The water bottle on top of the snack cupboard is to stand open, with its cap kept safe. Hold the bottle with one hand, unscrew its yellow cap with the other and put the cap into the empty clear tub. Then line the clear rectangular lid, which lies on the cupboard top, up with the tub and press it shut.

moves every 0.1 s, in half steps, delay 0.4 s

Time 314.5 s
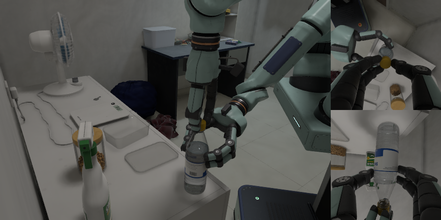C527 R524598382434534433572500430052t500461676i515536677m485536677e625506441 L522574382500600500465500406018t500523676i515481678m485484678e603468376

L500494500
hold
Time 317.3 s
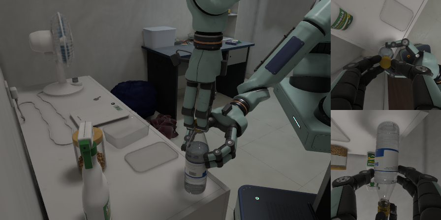C527 R524598382433534434570500429052t500462676i515537677m485536677e627506441 L523573381500600500529500596018t500523676i515480678m485485677e603465383

L499496503500412500500
L499494503500414500500
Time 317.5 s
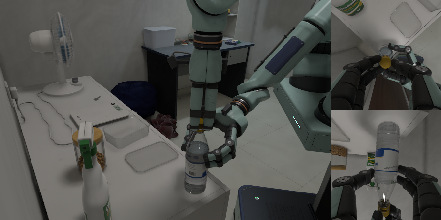C527 R524598382433534434570500429052t500462676i515537677m485536677e627506441 L523573381500600500497500600018t500523676i515480678m485485677e603465384

L499494503500414500500
L499492503500412500500
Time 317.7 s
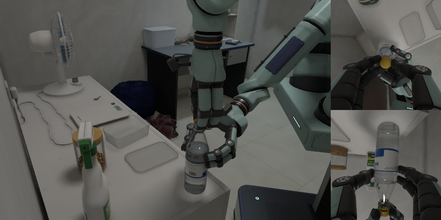C527 R524598382433534434570500429052t500462676i515537677m485536677e627506441 L523573382500600500464500593018t500523676i515480678m485485677e603465385

L501490502500416500500
L500494500500424500500
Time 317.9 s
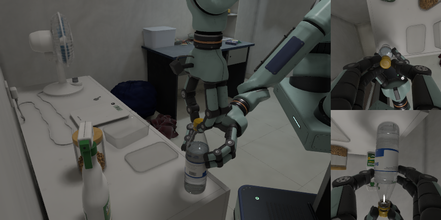C527 R524598382433534434570500429052t500462676i515537677m485536677e627506441 L523573382500600500430500572018t500523676i515480678m485485677e603464386

L500496500500442500500
L500498500500470500500
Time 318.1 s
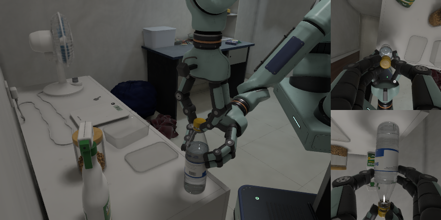C527 R523598382433534434570500429052t500462676i515537677m485536677e627506441 L523572382500600500415500553018t500523676i515480678m485485677e603464387

hold
Lt500475489i500523490m500517492
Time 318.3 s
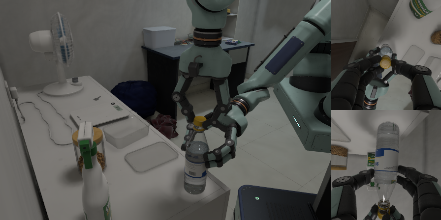C527 R523598383433534434570500429052t500462676i515537677m485536677e627506441 L523571382500600500403500525018t500523676i515480678m485485677e603464388

Lt500480492i500519492m500513494
Lt500481493i500518493m500512495
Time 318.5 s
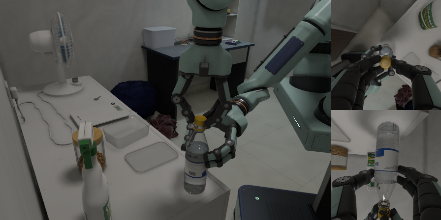C527 R524598383433534434570500429052t500462676i515537677m485536677e627506441 L523571382500600500400500506018t500523676i515480678m485485677e603464388

hold
L500502500
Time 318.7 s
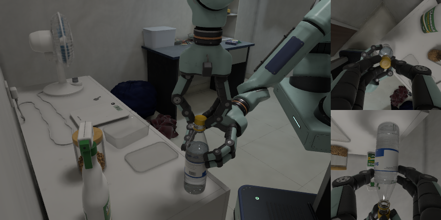C527 R524598383433534434570500429052t500462676i515537677m485536677e627506441 L523571382500600500400500504018t500523676i515480678m485485677e603464388

hold
L500502500
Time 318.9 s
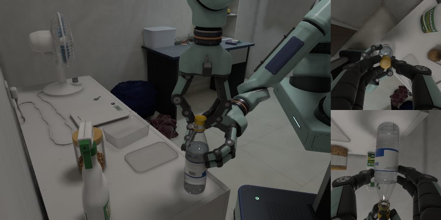C527 R524598382433534434570500429052t500462676i515537677m485536677e627506441 L523571382500600500400500505019t500523676i515480678m485484677e603464388

hold
hold
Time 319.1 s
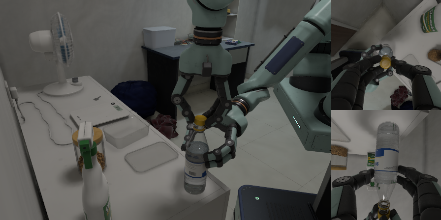C527 R524598382433534434570500429052t500462676i515537677m485536677e627506441 L523571382500600500400500505019t500523676i515480678m485485677e603464388

Rt500524493i500482496m500482496 L501482502
Rt500509498i500493499m500493499 L501464502500502500500
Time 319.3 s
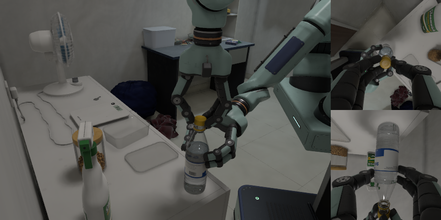C527 R524598382433534434570500429052t500462676i515537677m485536677e627506441 L523572382500600500400500505019t500524676i515480678m485485677e603464389

Rt500499500i500500501m500500501 L492458509500512500500
Ri500501500m500501500 L482466521500526500500
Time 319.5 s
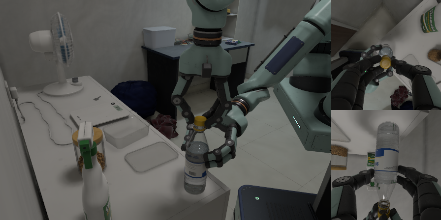C527 R524598382433534434570500429052t500462676i515537677m485536677e627506441 L523572382500600500400500505019t500524676i515480678m485485677e603464389

L462486544500546500500
R501500502t500501499i500500499m500500499 L444502565500562500500t500480492i500520492m500513495
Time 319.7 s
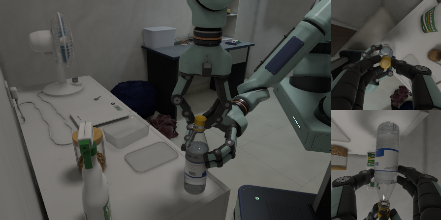C527 R524598382433534434570500429053t500461676i515537677m485537677e627506441 L523569382500600500400500505019t500524676i515480678m485485677e604463388

R510496511t500499500i500502500m500502500 L434514575500570500500t500477490i500522490m500515493
R525488525t500495500i500506500m500506500 L433520577500574500500t500474488i500524489m500518492
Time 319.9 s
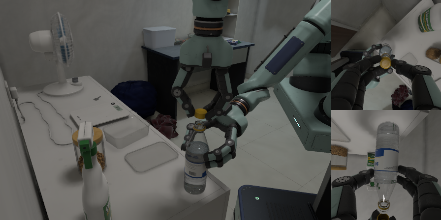C527 R524598382433534434570500429057t500459676i515538678m485538678e627506441 L522565383500600500401500511019t500524676i515480678m485485677e604463389

R543478541t500490500i500511500m500511500 L433522577500576500500t500473488i500525489m500519492
R556470553t500487500i500512500m500513500 L433524577501574502500m500518492
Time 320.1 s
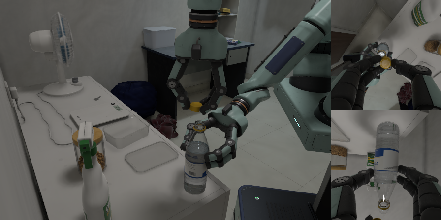C527 R524598382433534434570500429058t500458676i515539678m485539678e627506441 L517564389500600501405499530019t500524676i515480678m485485677e599465392

R560468560t500488500i500512500m500512500 L431524578501574502500
R561468562m500508500 L433522577501574502500
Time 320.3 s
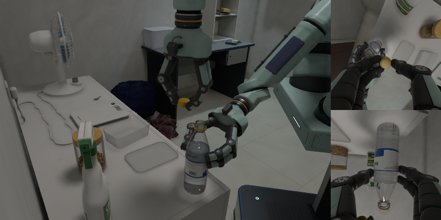C527 R525597384433534434570500429060t500458676i515541678m485540678e628504441 L510566397500600501416500555018t500523676i515480678m485485677e592468396

R555470564501504497500e537452523 L433522577501576502500
R544474570501508497500e537454523 L433524577501576502500
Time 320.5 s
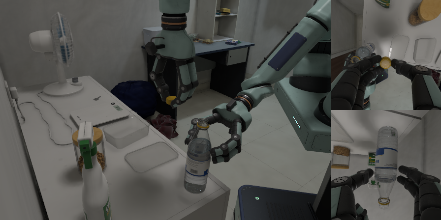C527 R531595389433534434570500429072t500452676i515547678m485546678e631498444 L502568405501600500435500576018t500523676i515480677m485485677e584473400

R532478578503514495500e534458527 L434530575501574502500
R518482587504520492500e534460527 L435538572501574502500
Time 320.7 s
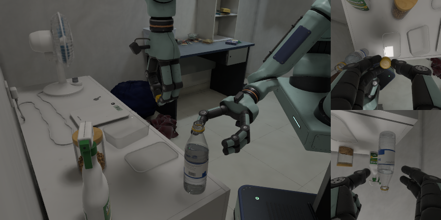C527 R539590397433534434570500429089t500443676i515555678m485555678e635493446 L493571416501600500465500594018t500523676i515480677m485485677e577478404

R511484589505524490500 L442554566501574502500
R507486592505526490500 L451568556501574502500
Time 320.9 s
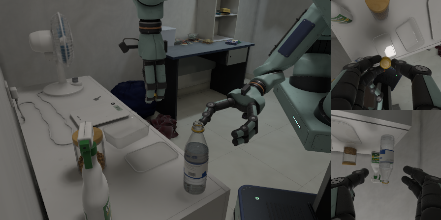C527 R543588403432535436569500427091t500442676i515556678m485556678e639488449 L488573422501600500486500599018t500523676i515480677m485485677e570484408

R506488593505526490500 L463572540501566502500
R504488594506524492500 L475570527501554502500
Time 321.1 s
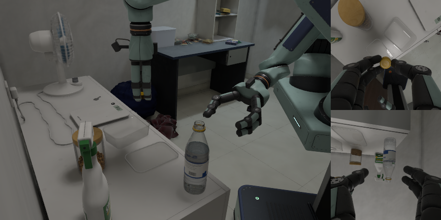C527 R546586414428538442563499422091t500442676i515556678m485556678e643483452 L479578432501600500521500598018t500523676i515480677m485485677e564493413

R507486590506524492500 L481566519501534502500
R507486590505526490500 L485562518501516502500
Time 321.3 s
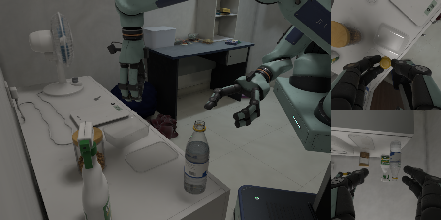C527 R547584422426541447557498418091t500442676i515556678m485556678e645479455 L475583437501600500541500591018t500523676i515480677m485485677e558502417

R506486593505526490500 L486554515t500475489i500523489m500516493
R504486594505524490500e511466547 L489542512t500474489i500524489
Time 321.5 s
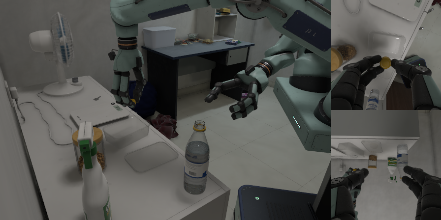C527 R547583432423545455549498413091t500442676i515556678m485556678e647475459 L471591441501600500561500579018t500523676i515480677m485485677e554508419

R504488589506524492500e508468548 L493522504501500502500t500479491i500520491m500513495
R505490585506524492500e514476537 Lt500481493i500519492m500511496
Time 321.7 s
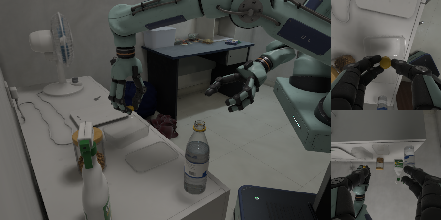C527 R548582442421548462542498409092t500442676i515556678m485556678e650472463 L469598443501600499569500573018t500523676i515480677m485485677e552513420

R506490568504520492500e518484523 L502500499
R502492546504514494500
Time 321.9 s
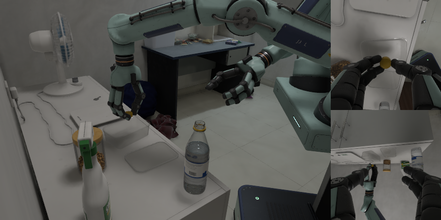C527 R549581452419551471533498406092t500442676i515556678m485556678e651468468 L468603445501600500570500572018t500523676i515480677m485485677e551517422

R499496523
hold
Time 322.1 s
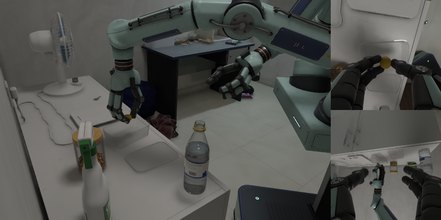C527 R549579464419555480523499403092t500442676i515556678m485556678e652465473 L467605445501600500570500572019t500523676i515480677m485485677e551517422

hold
hold
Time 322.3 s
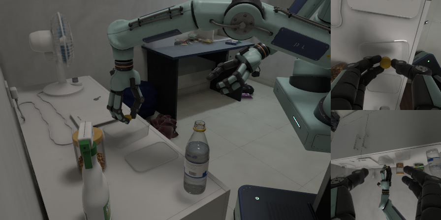C527 R550578469419557484519499402092t500442676i515556678m485556678e654464475 L468605445500600500570500572019t500524676i515480677m485484677e551517421

L496512501
L492526503
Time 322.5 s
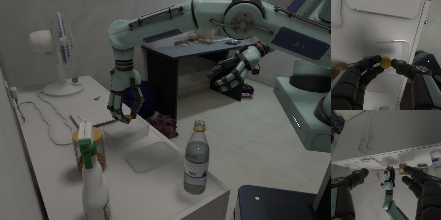C527 R550578471419557486517500401092t500442676i515556678m485556678e654464475 L468605445500600500570500572019t500524676i515480677m485484677e551517421

L492544503500502500500
L494552502
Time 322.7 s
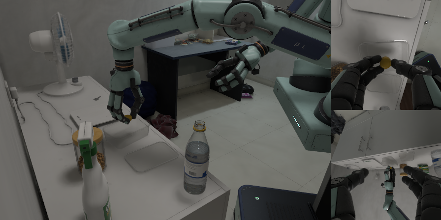C527 R550578471419557486517500401092t500442676i515556678m485556678e654464475 L468605445500600500570500572019t500524676i515480677m485484677e551517421

L499554503
L498548501
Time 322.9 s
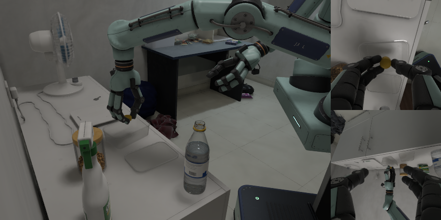C527 R550578471419557486517500401092t500442676i515556678m485556678e654464474 L467607445500600500570500572019t500524676i515480677m485484677e550519422

L500536500e493520492
L500522500
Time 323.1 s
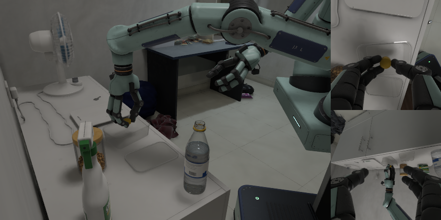C527 R550578471419557486517500401092t500442676i515556678m485556678e654464474 L466612445500600500570500571019t500524676i515480677m485484677e549523422

L502512499
hold
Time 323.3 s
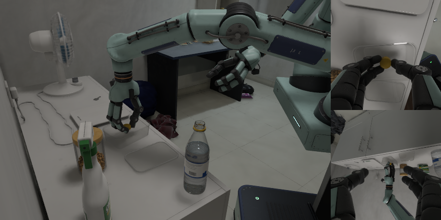C527 R550578471419557486517500401092t500442676i515556678m485556678e654464474 L466618446501600500570500571019t500524676i515480677m485484677e548526423

hold
hold
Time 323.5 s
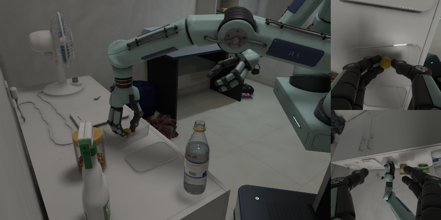C527 R550578471419557486517500401092t500442676i515556678m485556678e654464474 L466621446500600500570500571019t500524676i515480677m485484677e548527421

L500498500t500485495i500514494m500508497
L500496500t500495498i500505498m500503499
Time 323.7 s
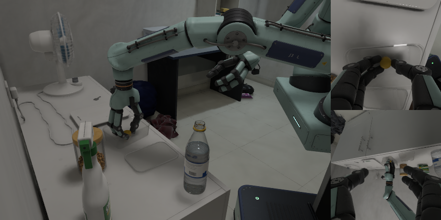C527 R550578471419557486517500401092t500442676i515556678m485556678e654464474 L466622446500600500570500571019t500524676i515480677m485484677e548527421

L500496500t500501500i500499500m500499500
L500492500
L500480500m500499500
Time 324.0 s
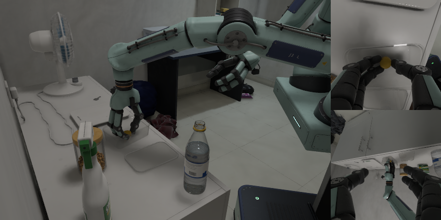C527 R550578471419557486517500401092t500442676i515556678m485556678e654464474 L466622446500600500570500571019t500524676i515480677m485484677e548527421

L500462500t500501500i500499500m500499500
L500438500t500503500i500498500m500497500
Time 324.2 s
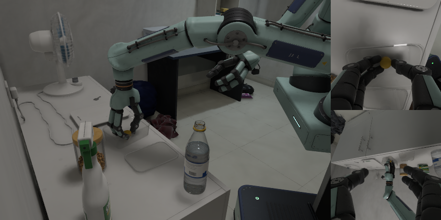C527 R550578471419557486517500401092t500442676i515556678m485556678e654464474 L466622446500600500570500571020t500524677i515479677m485484677e548527421

L501420497t500507500i500493500m500490500
L512416485500504500500t500510499i500489500m500484500
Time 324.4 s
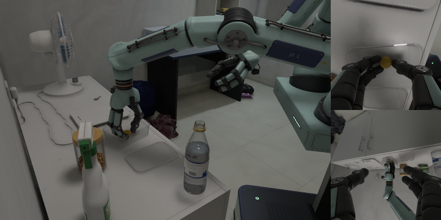C527 R550578471419557486517500401092t500442676i515556678m485556678e654464474 L466621446500600500570500571023t500526677i515478678m485483677e548526421

L526424470499508498500t500511499i500488500m500484500
L540452455499510498500t500511500i500488500m500486500
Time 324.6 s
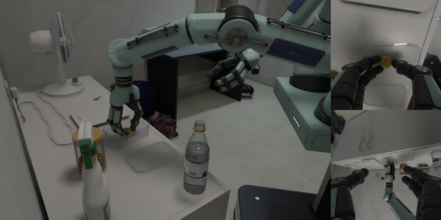C527 R550578471419557486517500401092t500442676i515556678m485556678e654464474 L466616445500600500570500571024t500526677i515477678m485483678e549523421

L549482446499510498500t500511500i500489500m500488500
L555500437500510500500t500511500i500488500m500488500
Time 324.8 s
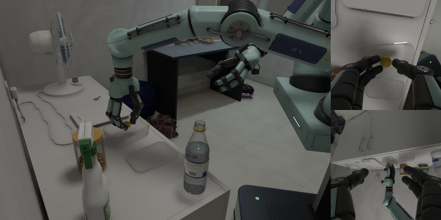C527 R550578471419557486517500401092t500442676i515556678m485556678e654464474 L466607445500600500571500571032t500530677i515474678m485478678e551517420

L560506432502510499500t500511500i500488500m500488500
L560516432501510497500t500507500
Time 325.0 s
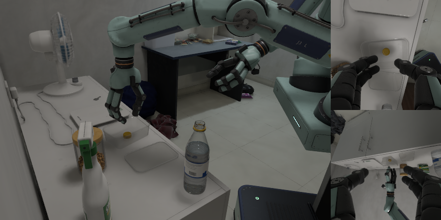C527 R550578471419557486517500401092t500442676i515556678m485556678e654464474 L470599441500600500573500568048t500537676i515466678m485467678e554508416

L556532433499510498500t500503500
L546554447499510498500
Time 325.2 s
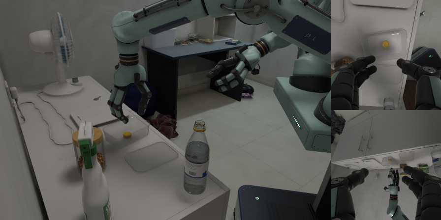C527 R550578471419557486517500401092t500442676i515556678m485556678e654464474 L477599433500600500576501565064t500545676i515458678m485459678e558501409

L531572467499510498500
L517570482e487524481
